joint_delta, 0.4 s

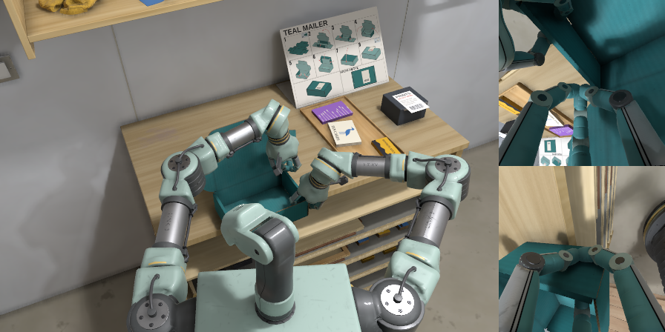R joints 97 38 -103 109 -123 74 69, 546 -124 31, 31 21 -93, -93 28 -25, 4, tips 0 -10 143, 6 -2 143, -12 7 144. L joints 95 0 -85 61 -122 97 139, 618 -85 113, 21 -19 -96, -27 93 -24, 0, tips 0 3 145, 5 -6 146, -6 -6 147. Torso joints 307. Base. Camera -382 19 1061, 73 1 -68, -4 -100 -5

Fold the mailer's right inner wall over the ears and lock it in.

R499500500500500499500502t500512493i477493485m521487486 L497494500493497494501500t500501500i498503499m503503498 B500500500
